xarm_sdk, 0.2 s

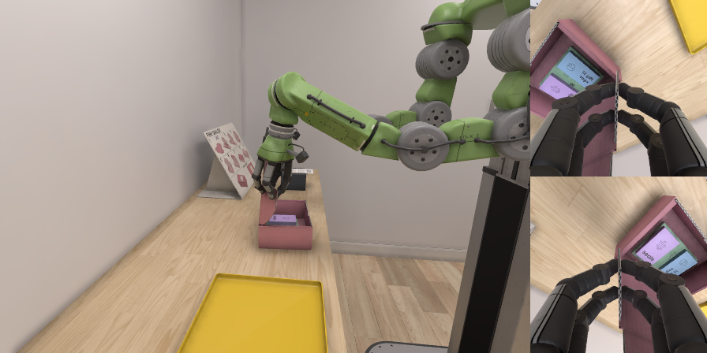R 588 -131 170, 16 11 -98, -73 69 -5, 0, tips 18 -5 146, 18 8 146, -18 7 147, -18 -6 146. L 574 105 170, 17 -8 -98, 63 77 5, 0, tips 19 4 146, 18 -8 146, -18 -9 146, -18 4 146. Base. Camera 497 867 418, 11 -96 -26, -99 -12 1
right.set_servo_cartesian([588.3, -131.2, 170.0, -177.3, 10.9, -132.9])
right.set_gripper_position(0)
right.move_thumb(18.5, -4.8, 146.3)
right.move_index(18.4, 7.8, 145.5)
right.move_middle(-18.4, 7.0, 146.6)
right.move_ring(-18.4, -5.5, 146.0)
left.set_servo_cartesian([574.1, 104.7, 169.5, 177.2, 10.8, 140.2])
left.set_gripper_position(0)
left.move_thumb(18.5, 4.1, 146.0)
left.move_index(18.4, -8.5, 145.7)
left.move_middle(-18.4, -8.7, 145.7)
left.move_ring(-18.4, 3.9, 145.6)
base.move(0.0, 0.0, 0.0)

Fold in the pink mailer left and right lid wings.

right.set_servo_cartesian([584.4, -126.8, 169.3, -177.3, 11.9, -141.4])
right.move_thumb(18.4, 17.6, 132.9)
right.move_index(18.4, -20.2, 128.5)
right.move_middle(-18.4, -25.7, 126.0)
right.move_ring(-18.4, 24.4, 126.9)
left.set_servo_cartesian([570.4, 100.2, 168.8, 177.0, 11.8, 148.6])
left.move_thumb(18.5, -17.0, 132.5)
left.move_index(18.4, 20.8, 127.2)
left.move_middle(-18.4, 20.4, 127.4)
left.move_ring(-18.4, -24.2, 127.6)
base.move(0.0, 0.2, 0.0)
